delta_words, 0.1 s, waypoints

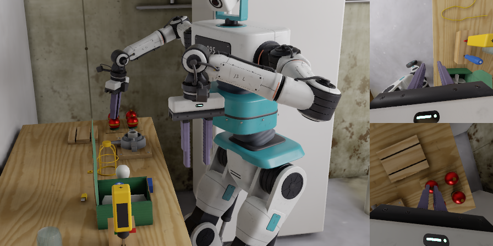R -316 673 2023, -16 99 6, 36 0 93, 13. L 24 496 1127, 0 100 0, -96 0 -28, 40. Base. Camera 744, 0 33 94, 100 1 0

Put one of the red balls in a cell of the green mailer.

R right 0 close 5 L left 1 B500500500
